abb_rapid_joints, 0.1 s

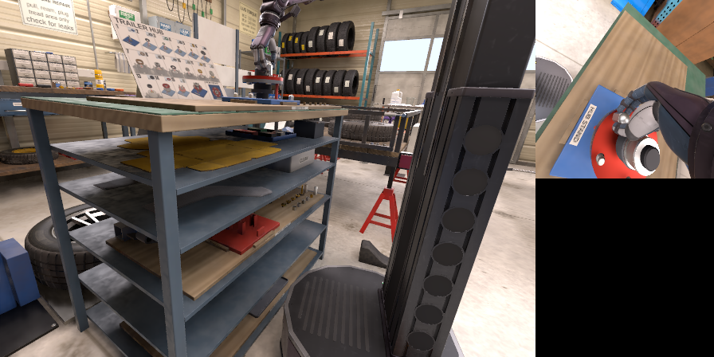R joints 64 44 -100 104 62 -53 5, 402 -122 984, -17 -33 -93, 43 82 -37, 18, tips 13 24 104, 20 53 105, 5 56 105, -8 34 50, -18 33 45. Torso joints 893. Base. Camera 131 707 891, 28 -91 -30, -95 -31 5
MoveAbsJ [64.2,44.0,-100.4,103.9,61.9,-53.4,5.4], vmax, fine, tool0;
g_MoveTo 18.0;
Set_thumb [13.2,23.9,104.1];
Set_index [20.4,53.3,104.7];
Set_middle [4.9,55.7,105.0];
Set_ring [-7.8,33.5,49.6];
Set_little [-17.8,33.1,45.1];
Set_torso [892.7];
Set_base [0.0,0.0,0.0];

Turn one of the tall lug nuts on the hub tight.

MoveAbsJ [64.3,44.1,-100.6,104.5,59.8,-53.9,11.7], vmax, fine, tool0;
g_MoveTo 28.4;
Set_thumb [13.2,17.9,104.1];
Set_index [19.4,60.3,104.7];
Set_middle [4.9,61.7,105.0];
Set_ring [-7.8,33.5,51.6];
Set_little [-17.7,33.2,45.5];
Set_base [0.1,0.0,0.0];
